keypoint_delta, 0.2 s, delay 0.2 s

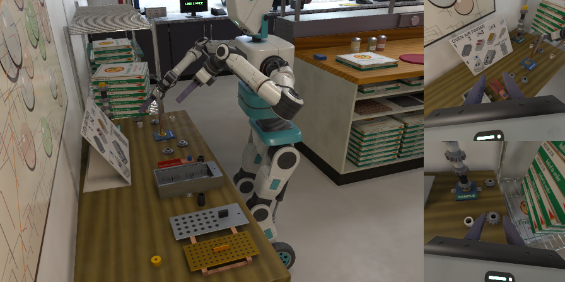R -425 744 1864, -71 71 1, 2 0 100, 50. L -133 478 1315, -68 70 20, 28 -1 96, 50. Base. Camera 818, -1 46 89, 100 3 0

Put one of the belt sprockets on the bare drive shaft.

R500500500 L503493496498501495502501494 B500500500
